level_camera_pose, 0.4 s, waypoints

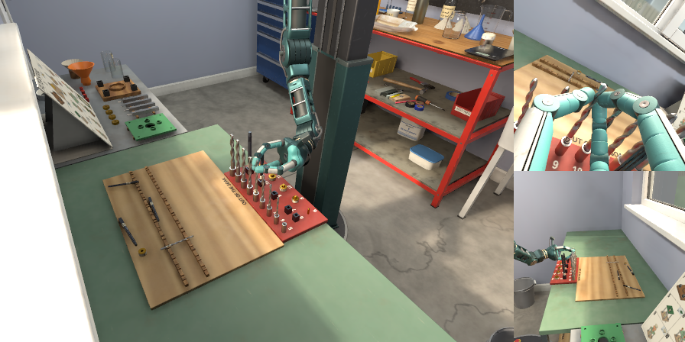R 9 526 729, -86 -1 -52, -52 0 86, 2, tips 0 -15 153, 6 3 149, -6 3 149. Base. Camera 657, 1 60 80, 100 -1 0
R502632432414499448448500586002t500500500i500500500m500500500 B500500500

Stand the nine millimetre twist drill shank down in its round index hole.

R502634432414499448448500586015t500526485i479487484m522487483
